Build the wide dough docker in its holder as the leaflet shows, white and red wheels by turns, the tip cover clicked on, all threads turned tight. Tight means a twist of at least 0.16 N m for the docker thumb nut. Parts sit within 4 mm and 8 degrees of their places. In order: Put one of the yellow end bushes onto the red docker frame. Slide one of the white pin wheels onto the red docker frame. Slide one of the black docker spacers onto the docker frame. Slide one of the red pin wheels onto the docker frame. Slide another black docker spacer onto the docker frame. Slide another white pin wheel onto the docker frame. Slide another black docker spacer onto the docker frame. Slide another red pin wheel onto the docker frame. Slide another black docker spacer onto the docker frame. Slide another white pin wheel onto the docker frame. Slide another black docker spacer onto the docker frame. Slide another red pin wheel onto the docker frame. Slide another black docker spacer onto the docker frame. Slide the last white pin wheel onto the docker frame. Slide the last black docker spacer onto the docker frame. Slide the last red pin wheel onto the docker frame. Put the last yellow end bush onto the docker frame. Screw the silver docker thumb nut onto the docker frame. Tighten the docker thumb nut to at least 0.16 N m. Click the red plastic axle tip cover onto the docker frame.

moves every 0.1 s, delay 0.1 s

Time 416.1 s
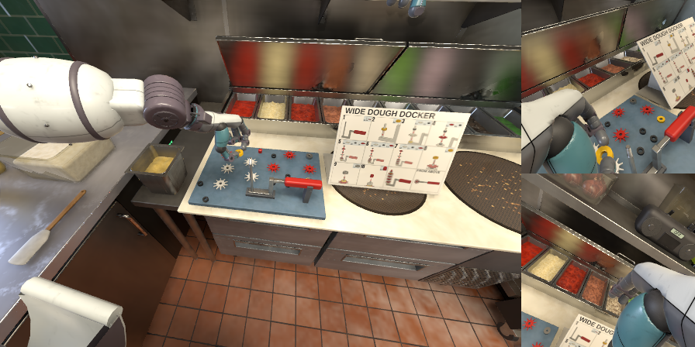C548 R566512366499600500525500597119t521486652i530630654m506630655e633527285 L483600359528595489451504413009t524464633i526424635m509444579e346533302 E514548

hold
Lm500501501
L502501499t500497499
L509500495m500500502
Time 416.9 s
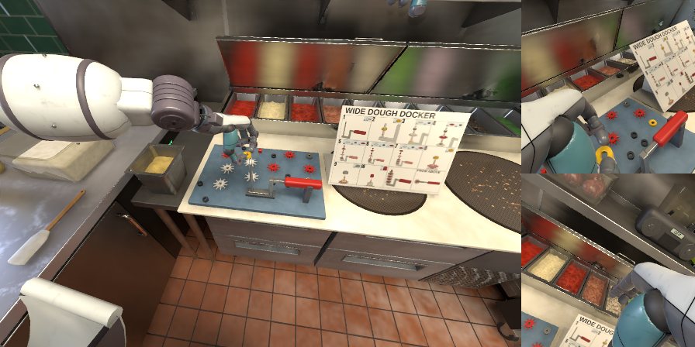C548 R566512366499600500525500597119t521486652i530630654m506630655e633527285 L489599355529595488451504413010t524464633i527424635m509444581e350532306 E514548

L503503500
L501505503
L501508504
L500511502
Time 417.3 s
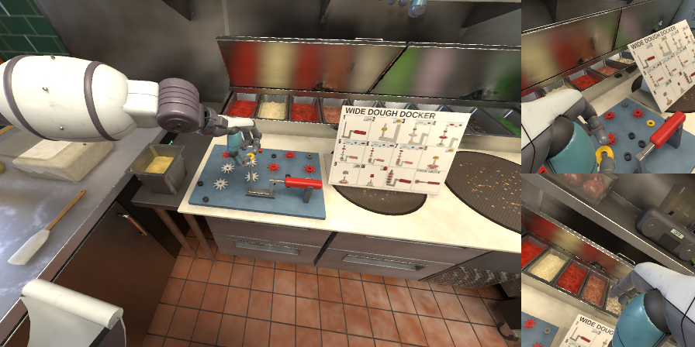C548 R566512366499600500525500597119t521486652i530630654m506630655e633527285 L492601355529595488451504413010t524464633i527424635m509444581e352532308 E514548

L500514500
L500524499
L500536499e505511506
L499547500e505515507
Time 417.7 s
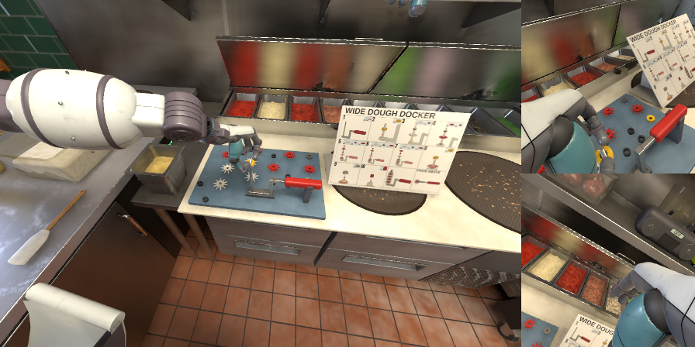C548 R566512366499600500525500597119t521486652i530630654m506630655e633527285 L492609355529595488451504413010t524464633i527424635m509444581e352535310 E514548

L500551501t500496498e506519508
L499554501t500495498m500500499e508523509
L500550501t501494498i501505498
L500540500i501506498m500500498
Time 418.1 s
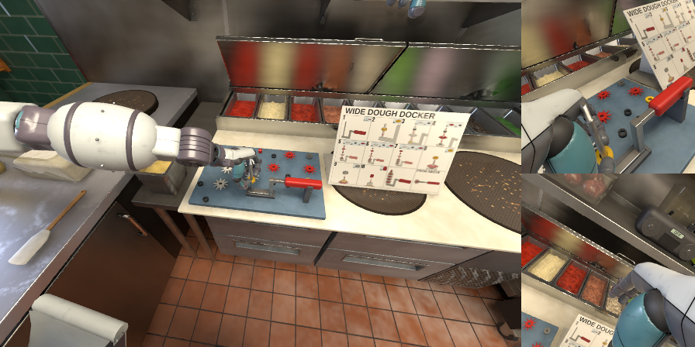C548 R566512366499600500525500597119t521486652i530630654m506630655e633527285 L492631355528595488450504413009t524464633i527424635m509444580e355542313 E514548

L499527500t501493497i501507497
L500514500t501492497
Lt500495498i500505498
L500500500t500497498i500503498
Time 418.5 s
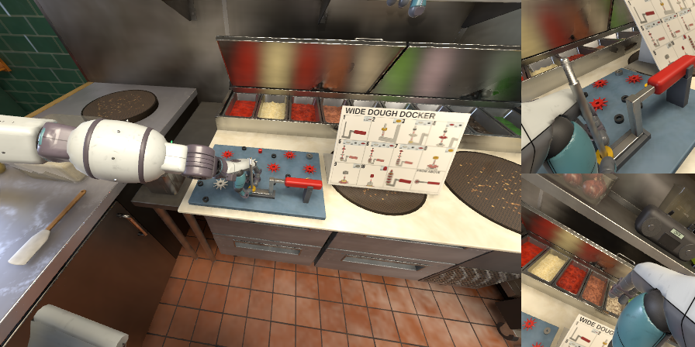C548 R566512366499600500525500597119t521486652i530630654m506630655e633527285 L492641355529595488450504413009t525464633i527424636m509444579e357549315 E514548

Lm500500501
hold
L500502500t500497499
L500504500
L500505500
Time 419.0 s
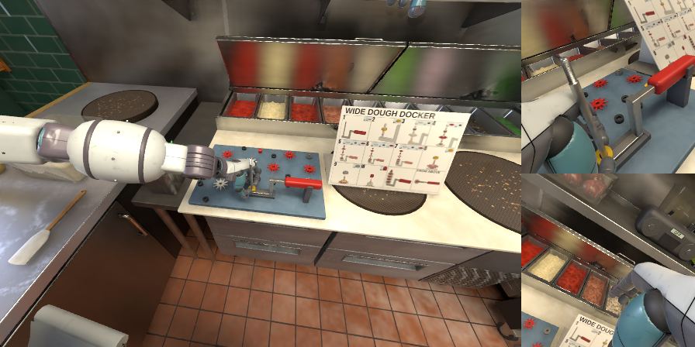C548 R566512366499600500525500597119t521486652i530630654m506630655e633527285 L492641355529595488450504413009t524464633i526424635m509444579e357549315 E514548

L500505500
L500505500
L500505500
L500500500t500496499m500500501
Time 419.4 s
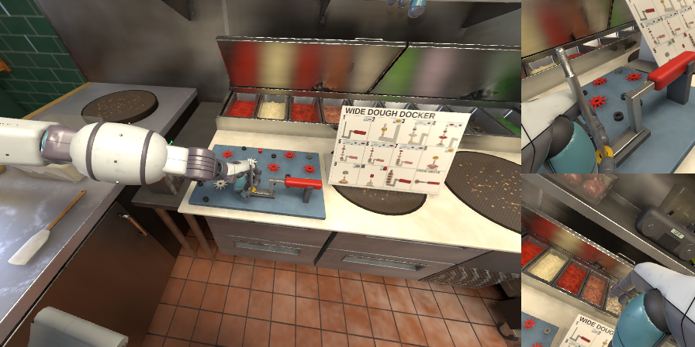C548 R566512366499600500525500597119t521486652i530630654m506630655e633527285 L492643355529595488450504413009t524464633i526424635m509444580e358550315 E514548

Li501504499
L500499500m500500499
Lt500495498i501505498
hold
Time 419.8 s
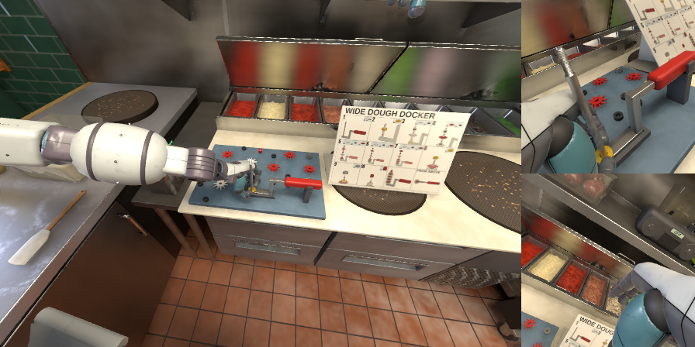C548 R566512366499600500525500597119t521486652i530630654m506630655e633527285 L492643355529595488450504413009t524464633i527424635m509444580e357550315 E514548

hold
L500501500t500497499i500504499
L500500501t500499500i500501500
L498492504500503500500t500501500i500499500
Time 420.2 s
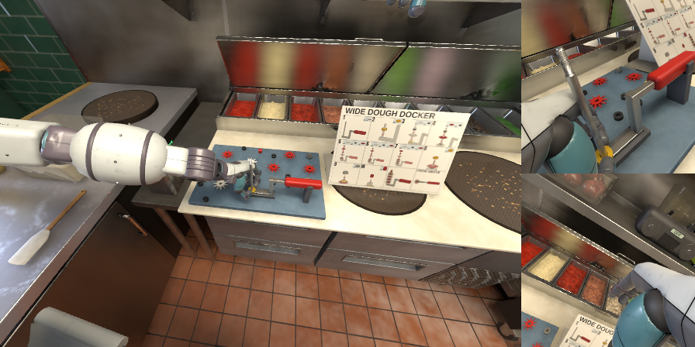C548 R566512366499600500525500597119t521486652i530630654m506630655e633527285 L492643355529595488450504413009t524464633i527424636m509444579e357550315 E514548

L497484507500506501500
L496482511500510501500t500501500i500498500
L496486513500512501500t500503500i499495500m500501504
L497492516500513501500t500506500i499492499m500500507
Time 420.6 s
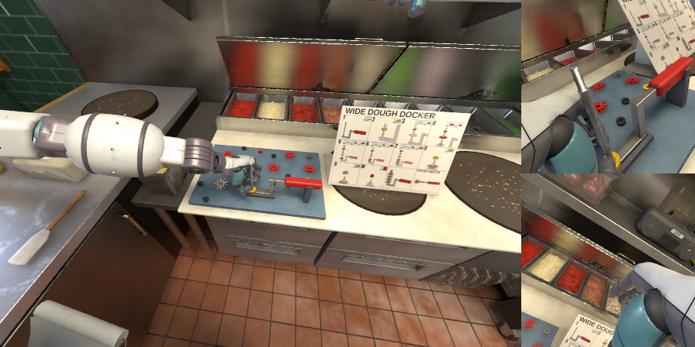C548 R566512366499600500525500597119t521486652i530630654m506630655e633527285 L490638358527595486443504418011t524465633i526423636m509444579e357545315 E514548

L498497518500512501500t500508500i499491499m500500507
L499501520500513501500t500505500i499494500m500500507e513486512
L501505520500514501500t500501500m500501506e514494513
L502509520500515501500m500501505e515504514
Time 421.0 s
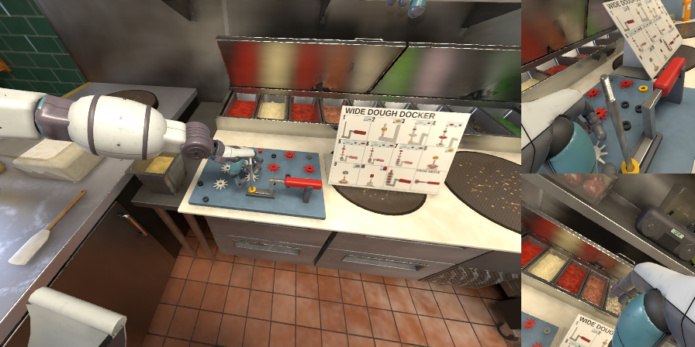C548 R566512366499600500525500597119t521486652i530630654m506630655e633527285 L489637365522596482429503430023t524472633i525413635m509445587e361537319 E514548

L503514519500515501500e514512514
L503517517500512500500m500500502e513516512
L503518514501509500500e511517510
L502511508501505500500e506511505
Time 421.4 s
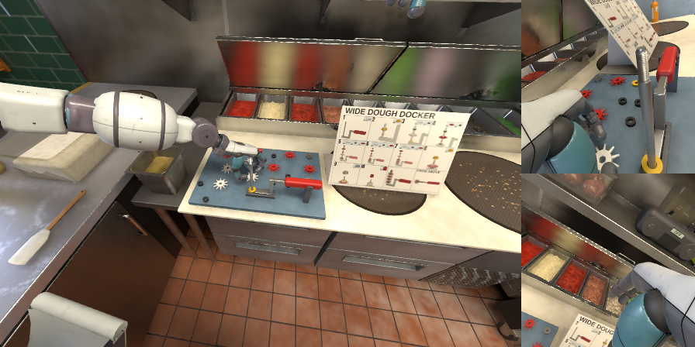C548 R566513366499600500525500597119t521486652i530630654m506630655e633527285 L490642372517596478416502445022t524471633i525413635m509446592e367541325 E514548

L501506501500502500500e503506502
hold
hold
hold
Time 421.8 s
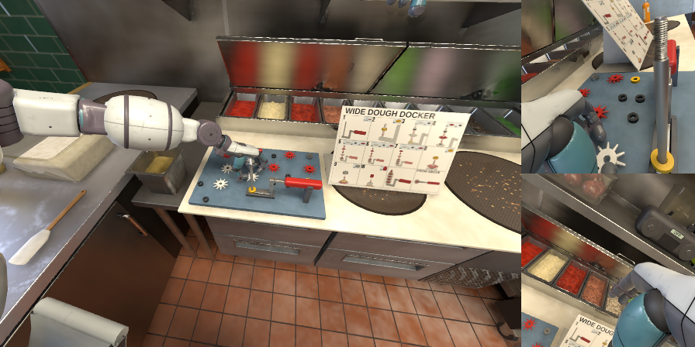C548 R566512366499600500525500597119t521486652i530630654m506630655e633527285 L491645375516596477414502450022t524471633i525413635m509446593e369544326 E514548

hold
hold
L499500501
hold
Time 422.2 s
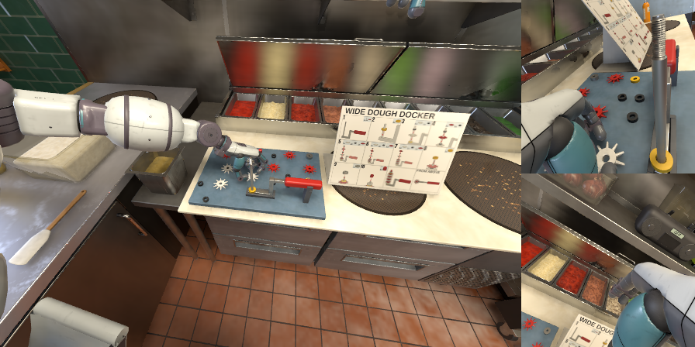C548 R566513366499600500525500597119t521486652i530630654m506630655e633527285 L491645375516596477414502449022t524471633i525413635m509446593e369544326 E514548

hold
hold
hold
L499503500t500497500i500503500
L499505500t500495500i501505500
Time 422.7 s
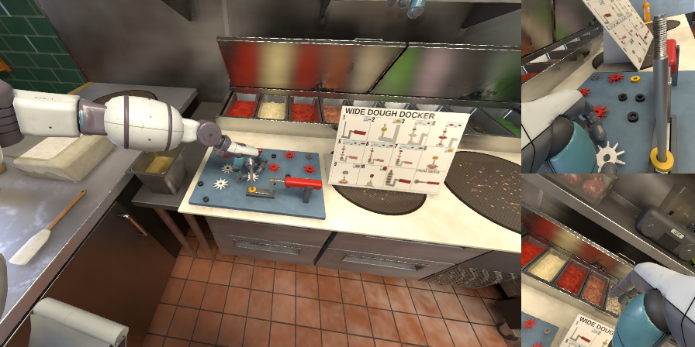C548 R566513366499600500525500597119t521486652i530630654m506630655e633527285 L490645375516596477414502449022t524471633i525413635m509446593e369545326 E514548

L499505500i501505500
L500503501t500497500i501505500
L500502500i500505500
Lt500498500i500505500
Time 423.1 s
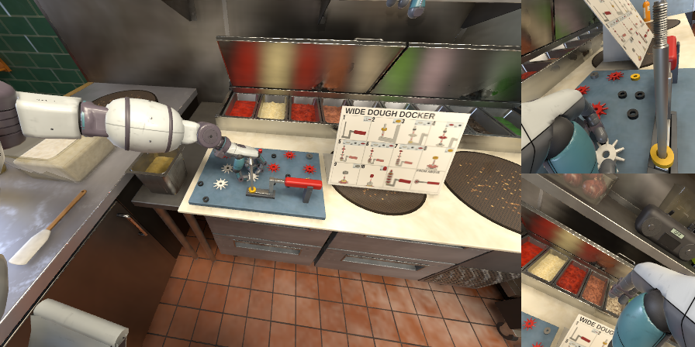C548 R566513366499600500525500597119t521486652i530630654m506630655e633527285 L490647375516596477414502449014t524466633i526418635m509446593e369546326 E514548

Lt500497500i500501500
Lt500500499i500502499
Lt501497499i501504498m500500498
Lt500495498i501507497m500501496
L500501500t500493498i501508497
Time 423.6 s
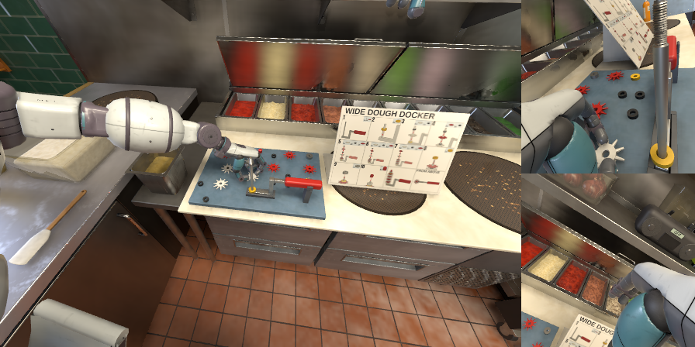C548 R566513366499600500525500597119t521486652i530630654m506630655e633527285 L490647375516596478414502449013t524466633i526420636m509446593e369546326 E514548

L500499500i501509497m500500496
L500488500500499500500t500492497m500500496
L499474499500497500500m500500496e493483495
L499459499500493500500m500500496e489472491
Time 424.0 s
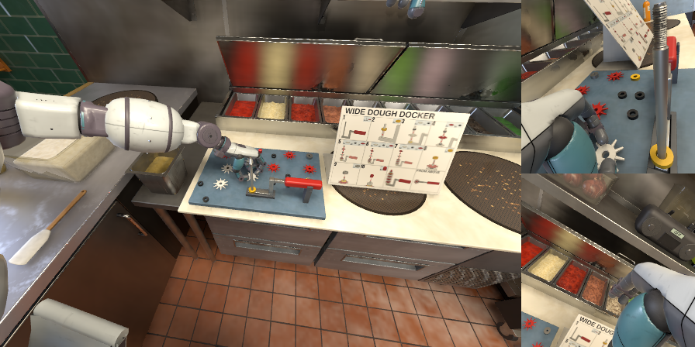C548 R566513366499600500525500597119t521486652i530630654m506630655e633527285 L490646375516596477414502449012t524466634i526421636m509446587e369545326 E514548

L498451496499489500500e488468488
L497447494499487499500m500500496
L496448492499486499500e480484479
L495450489499485500500m500499497e479491478
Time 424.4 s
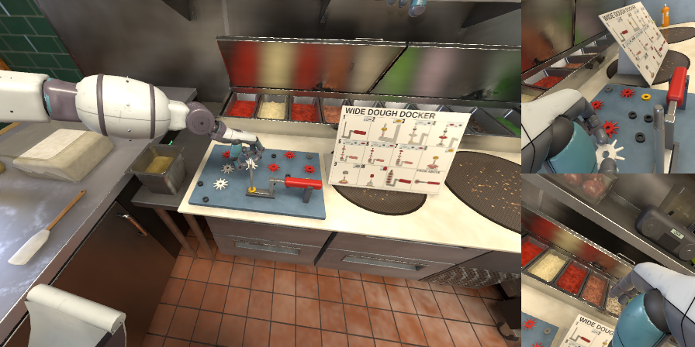C548 R566512366499600500525500597119t521486652i530630654m506630655e633527285 L489626374520596480422503437012t524466634i526421636m509446583e363533320 E514548

L495450487499484500500e480489478
L496454481499485500500e482489479
L499457476499486499500m500499499e486490481
L504470471499489500500
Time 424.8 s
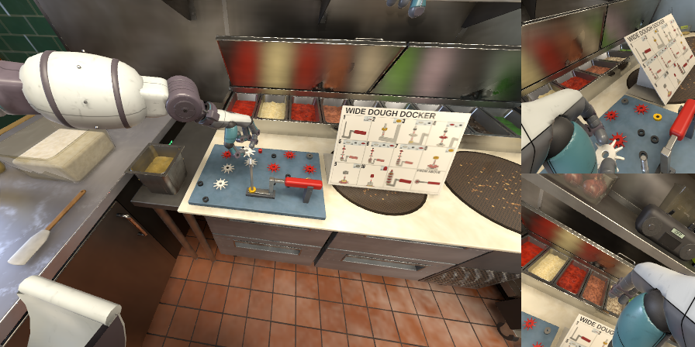C548 R566512366499600500525500597119t521486652i530630654m506630655e633527285 L488605368525595484439503421012t524466634i526421636m509445580e354528311 E514548

L507484469499492500500
L508500475499495500500
L506509483
L504509492
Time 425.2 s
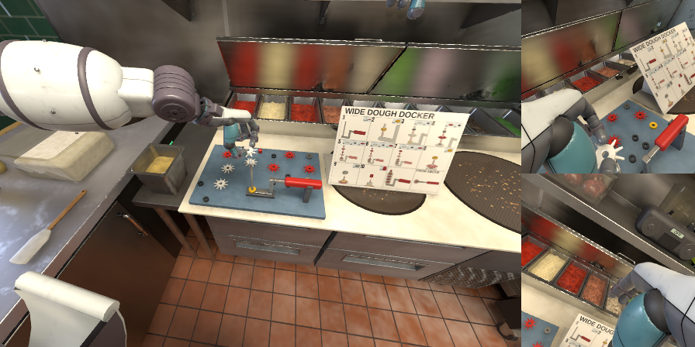C548 R566513367499600500525500597119t521486652i530630654m506630655e633527286 L490597357528595487450503414012t524465634i526421636m509444579e351528308 E514548

hold
L500500499
hold
hold
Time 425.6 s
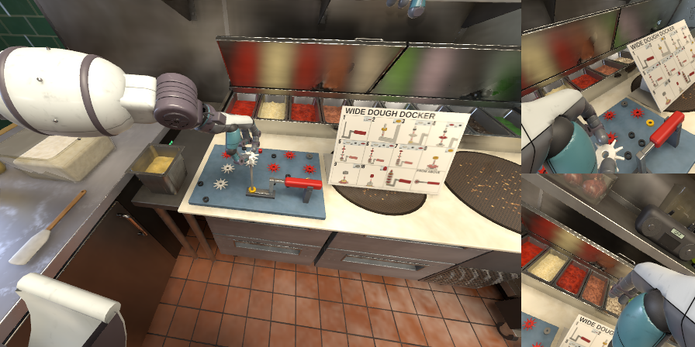C548 R566513366499600500525500597119t521486652i530630654m506630655e633527285 L491599354528595487450503414012t524465634i526421636m509444579e352528308 E514548

hold
L500501500
hold
hold
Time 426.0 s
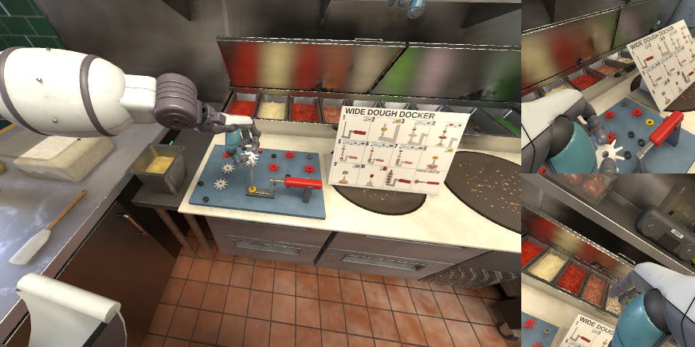C548 R566513366499600500525500597119t521486652i530630654m506630655e633527285 L491599354528595487450503414012t524465634i526421636m509444579e352528308 E514548

hold
L501502501
L503503502
L503505503
L502506504500499500500
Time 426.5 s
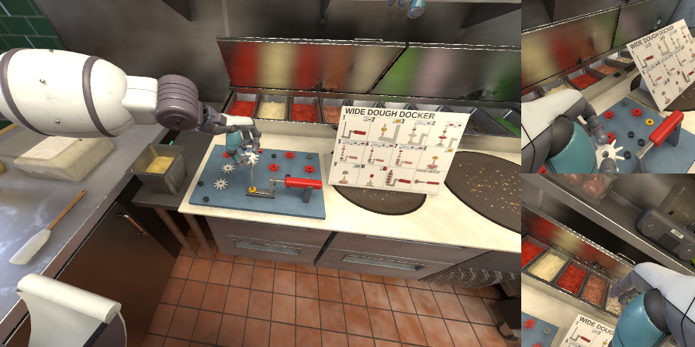C548 R566512366499600500525500597119t521486652i530630654m506630655e633527285 L491600355528595487450503414012t524465634i526421636m509444579e352529309 E514548

L500509502
L499514500
L499525499e502507504
L499537500e505510507
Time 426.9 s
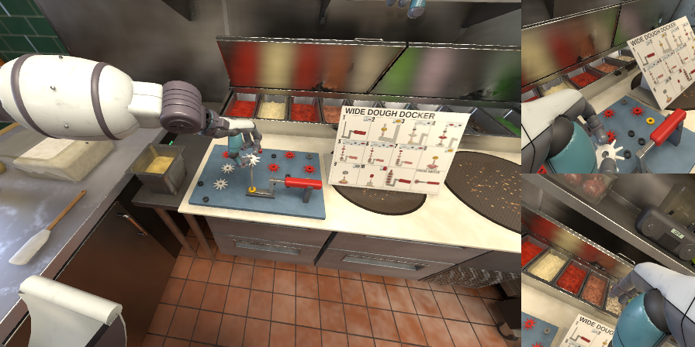C548 R566513366499600500525500597119t521486652i530630654m506630655e633527285 L491604355528595487450502413012t524465634i526421636m509444579e353530310 E514548

L500546501
L500550501
L500552500
L500549500e507523509
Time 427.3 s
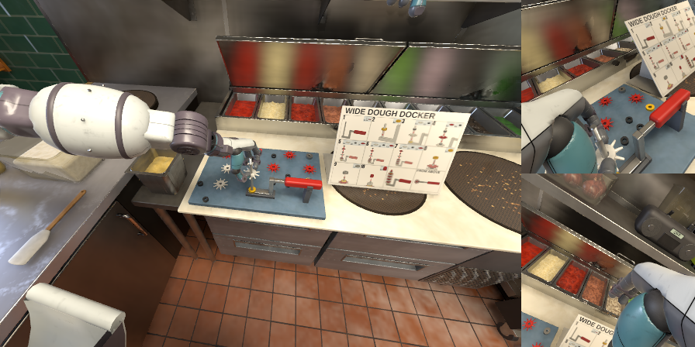C548 R566512366499600500525500597119t521486652i530630654m506630655e633527285 L491619355528595487450502413012t524465634i526421636m509444579e355536313 E514548

L500540499e506518507
L500528500e505514505
L500514500
hold
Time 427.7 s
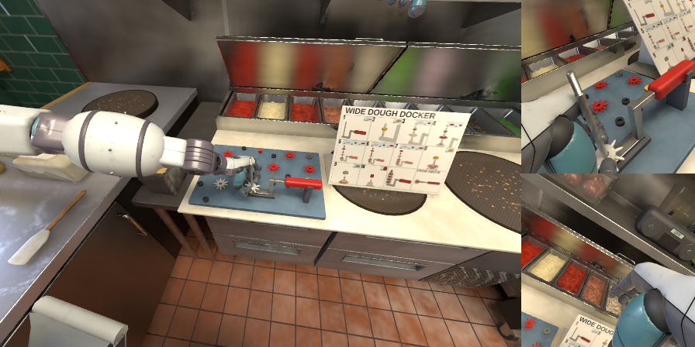C548 R566512366499600500525500597119t521486652i530630654m506630655e633527285 L491638355528595486450502413012t524465634i526421636m509444579e358544316 E514548

hold
hold
L500501500t500494498i501507497
L499500502t500498499i500502499
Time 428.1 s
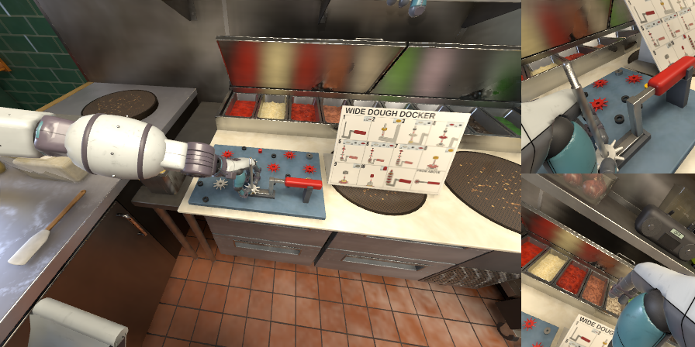C548 R566512366499600500525500597119t521486652i530630654m506630655e633527285 L491640355528595487450503413012t524465634i526421636m509444579e358545316 E514548

L495493509t500501500i500499500
L489485519
L484483533500497500500i500498500
L483487544500495500500t499503500i499495500m500501505e501485500
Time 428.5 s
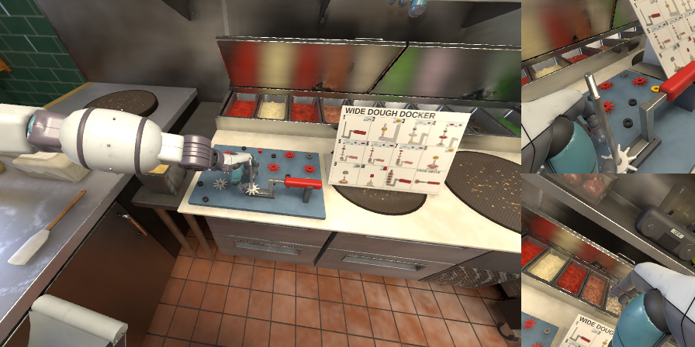C548 R566512366499600500525500597119t521486652i530630654m506630655e633527285 L488636361528595487451503413014t525467634i526421636m509444579e357543315 E514548

L486494551501493501500m500502508e507489507
L492498554501491501500t500501499i500497499m500502509e513495513
L495503553500490501500m500500507e517500517
L495501554501489501500m500499505e518500517
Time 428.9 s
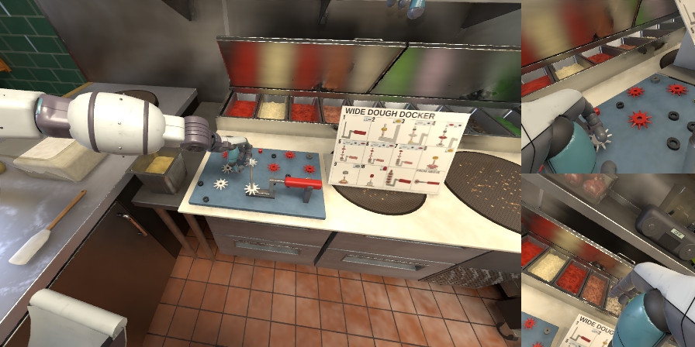C548 R566513366499600500525500597119t521486652i530630654m506630655e633527285 L484634379528595490459503409018t524469634i525416636m509447587e360539318 E514548

L494504553502489501500m500499504e519502517
L494509552502490501500
L494517551502491501500
L495521548501492501500e523512519
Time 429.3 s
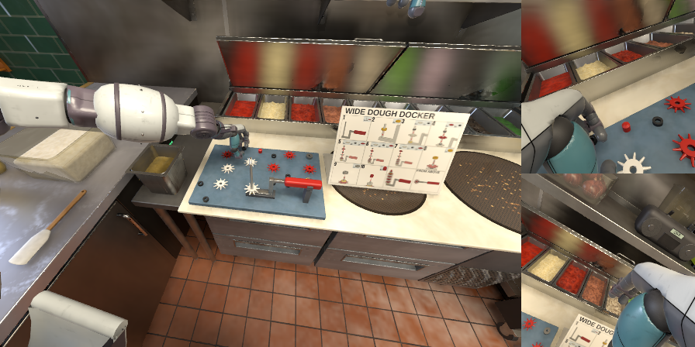C548 R566512366499600500525500597119t521486652i530630654m506630655e633527285 L481637405528596496474503403017t524468633i526416635m509446593e368539325 E514548

L497522539501494501500e521510516
L498518528e517508512
L499510515
hold
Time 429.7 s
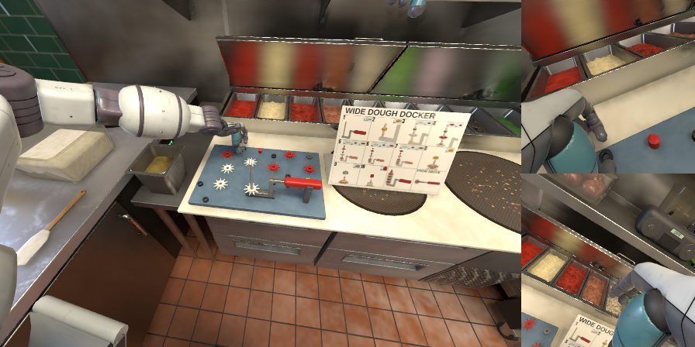C548 R566512366499600500525500597119t521486652i530630654m506630655e633527285 L480645420528596498480503402017t524468633i526416635m509446593e377542331 E514548

hold
hold
L500506500t500499500i500501500
L499510500t500495500i500505500
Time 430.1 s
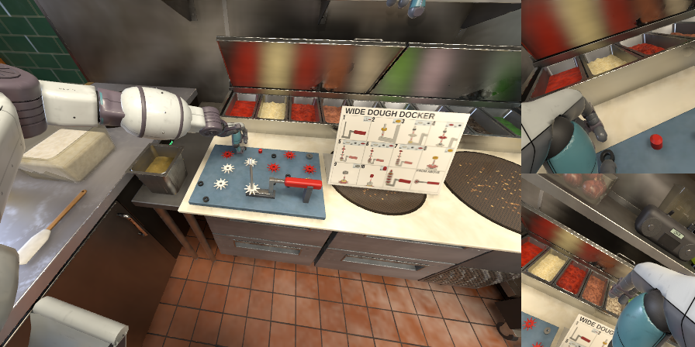C548 R566512366499600500525500597119t521486652i530630654m506630655e633527285 L480645421528596499481504402017t524468633i526416635m509446593e378543332 E514548

L499508500
Li501505500
L500499500i501505500
Lt500499500i501505500
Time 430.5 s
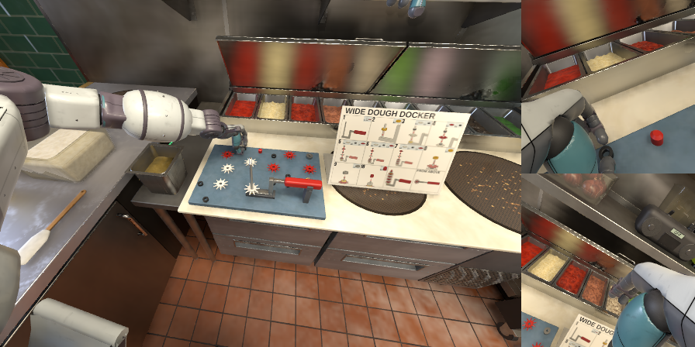C548 R566512366499600500525500597119t521486652i530630654m506630655e633527285 L480648420528596498481504402010t524464633i526421635m509446593e378545332 E514548

Lt500498500i500505500
Lt500497500i500505500
Lt500500501i499500500
Lt500499499i500502499m500500499
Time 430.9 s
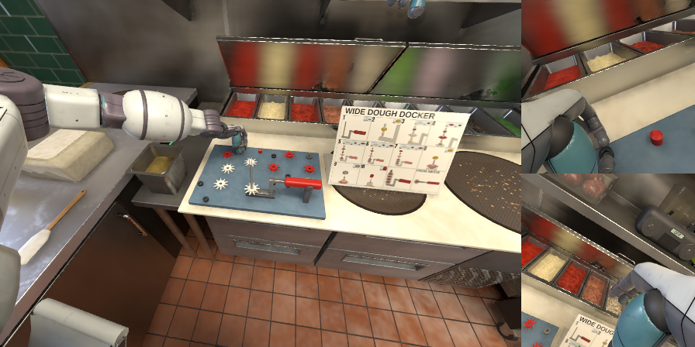C548 R566512366499600500525500597119t521486652i530630654m506630655e633527285 L480648421528596499481504402006t524462633i527426636m509446593e378545332 E514548

Lt500495497i501505497m500500496
L500499499t500496498i501504498
L502488493t500494499i501506498m500500496
L503475485t500494498i501507497m500500496
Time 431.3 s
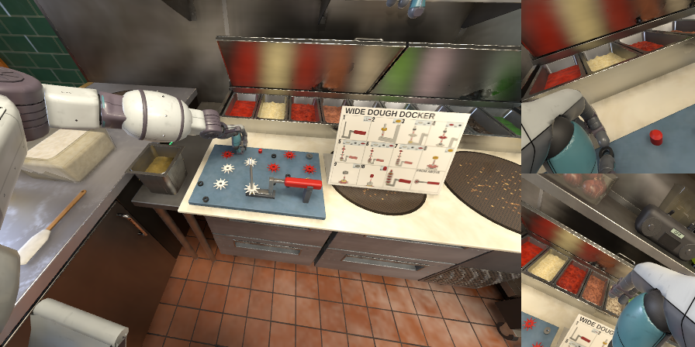C548 R566513366499600500525500597119t521486652i530630654m506630655e633527285 L480647420528596498481504402006t524462633i527426635m509445589e378545332 E514548

L505464475500502500500t500493498m500500496e483482488
L506461466500504500500t501492497i502508496m500500496e482479486
L507460462500507499500e481479484
L507462460499508499500i502509496m500500496
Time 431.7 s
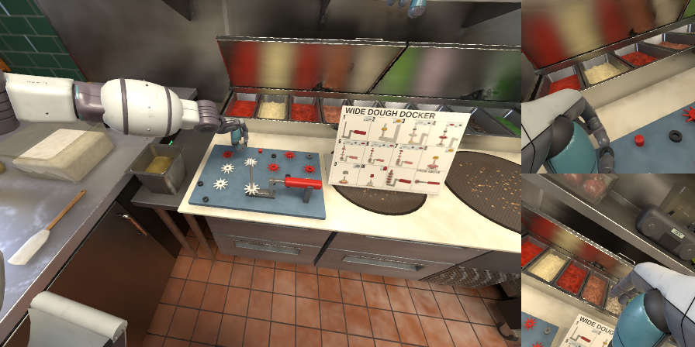C548 R566512366499600500525500597119t521486652i530630654m506630655e633527285 L482632408528596499477505403005t524462633i527427636m509445584e371539327 E514548

L507465459498508499500
L508464460499509499500m500500497
L508465458499509499500m500499498e483484482
L508468455498509499500e485485483
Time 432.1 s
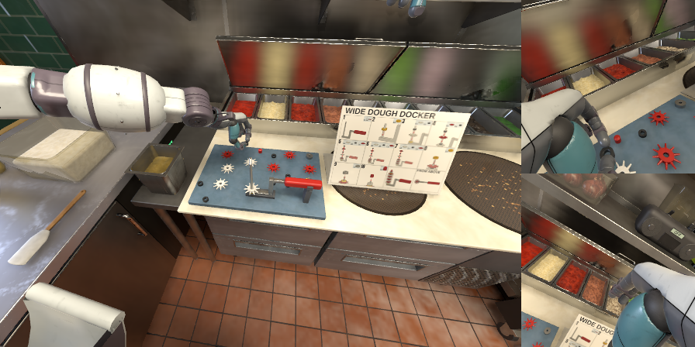C548 R566512366499600500525500597119t521486652i530630654m506630655e633527285 L485617391529596495466505406005t525462633i528427636m509445580e362532319 E514548

L509472452498509499500e485490483
L509476451499509500500e486494484
L509478450499508500500e487495485
L509481451498507499500e490496487
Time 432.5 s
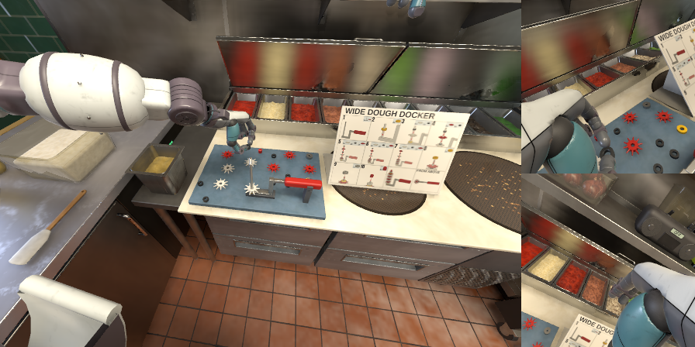C548 R566512366499600500525500597119t521486652i530630654m506630655e633527285 L488605371529595491455505411006t525462633i528427636m509444579e356529313 E514548

L507487458e490498489
L505491468499502500500
L503497482
hold
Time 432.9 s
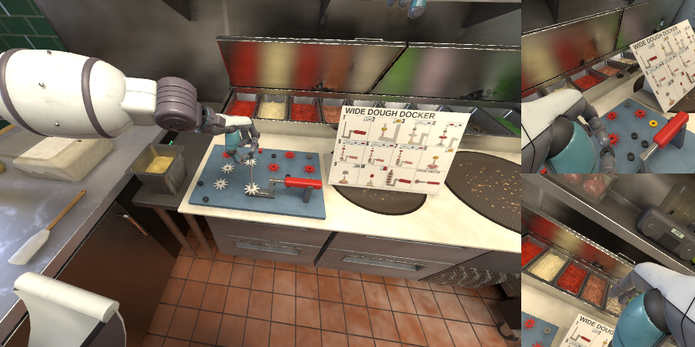C548 R566512366499600500525500597119t521486652i530630654m506630655e633527285 L490600355529595489451505413006t525462633i528427636m509444579e352527308 E514548

hold
L500501500
hold
L500501501
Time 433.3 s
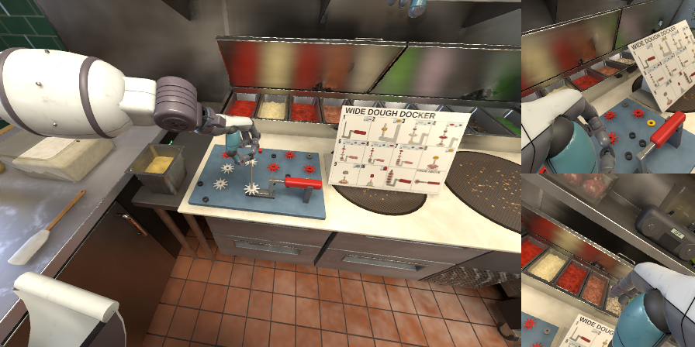C548 R566512366499600500525500597119t521486652i530630654m506630655e633527285 L491600354529595488451504413006t525462633i528427636m509444579e352527307 E514548

L500503503
L500505503
L501506503
L501509502
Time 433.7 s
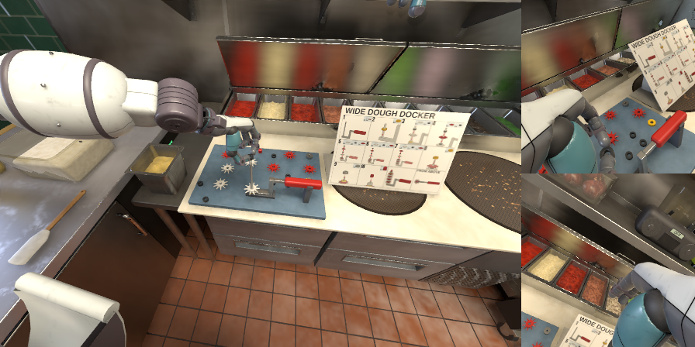C548 R566512366499600500525500597119t521486652i530630654m506630655e633527285 L491601355529595488451504413006t525462633i528427636m509444579e352528308 E514548

L500514500
L499524499
L499534500e504512506
L500543500e507515509
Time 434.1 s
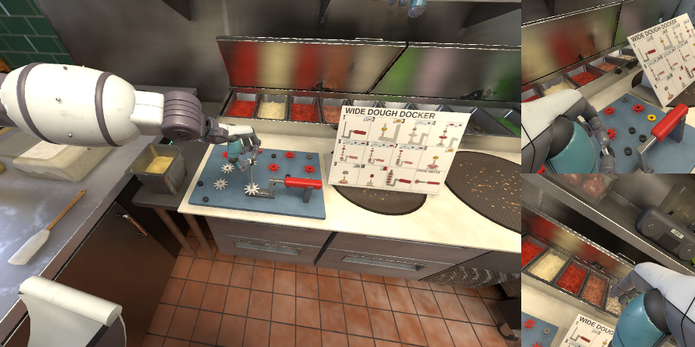C548 R566512366499600500525500597119t521486652i530630654m506630655e633527285 L491609355528595488451504413006t525462633i528427636m509444579e353530309 E514548

L501548501e507519510
L500550500e508523510
L500547500e505523508
L500536500e505519506
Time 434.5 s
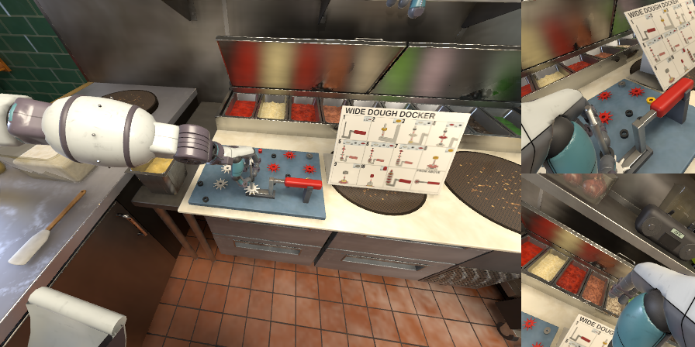C548 R566513366499600500525500597119t521486652i530630654m506630655e633527285 L491627355528595488450504413006t525462633i528427636m509444579e356538314 E514548

L500525499e504513504
L500513499
L500505499t500494498i500506497m500500499
Lt500496499i500504498
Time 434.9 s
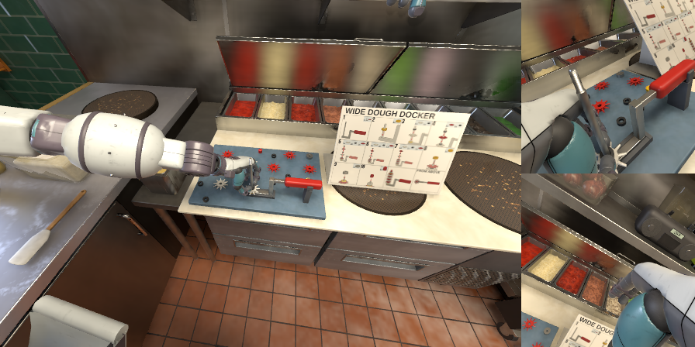C548 R566512366499600500525500597119t521486652i530630654m506630655e633527285 L491639356528595488450504413006t525462633i528427636m509444579e358544316 E514548

Lm500500501
Lt501497499i501503499m500500501
Lt500499499i500501499
L499500501t500501500i500499500m500500499
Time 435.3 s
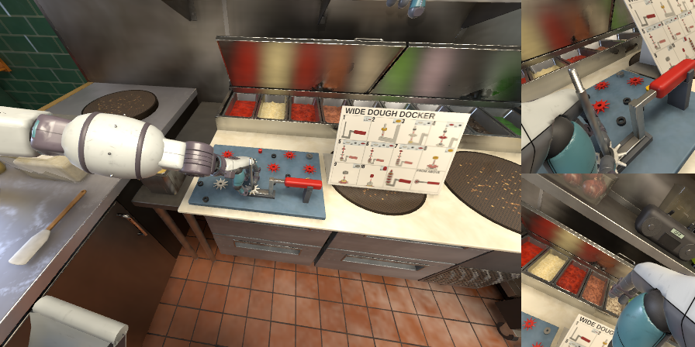C548 R566512366499600500525500597119t521486652i530630654m506630655e633527285 L491639355528595488450504413006t524462634i527427636m509444579e358544316 E514548

L496493508
L493486516t500502500i500499500
L495485527t500503500i499495500m500501504
L501490534500499500500t500505500i499492500m500500507e511486511
